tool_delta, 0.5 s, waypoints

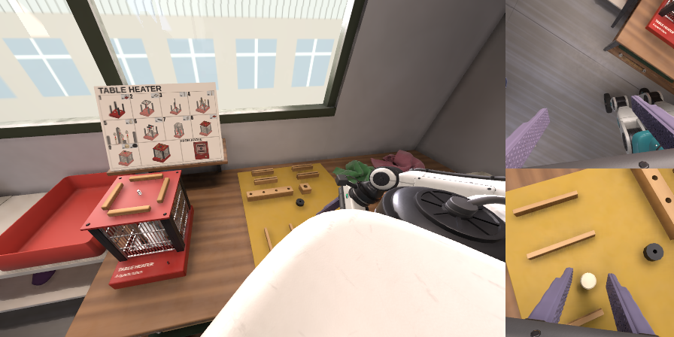R 241 514 365, -40 91 14, 33 0 94, 53. L -448 116 -149, 0 100 0, 63 0 78, 128. Base. Head -51 37. Camera 589, 0 60 80, 100 0 0

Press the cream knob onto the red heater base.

R486501533500500500493 L500500500 B500500500 E500500
